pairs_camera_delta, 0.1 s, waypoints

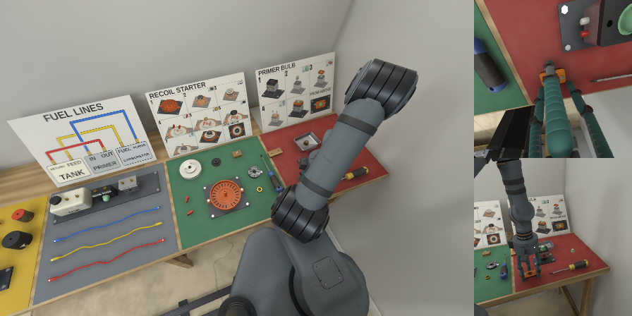R 295 116 826, -1 54 84, 63 -65 43, 64. Camera 772, 0 -54 -84

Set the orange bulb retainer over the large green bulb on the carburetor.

position x=+0 y=+0 z=+0 grip=-20
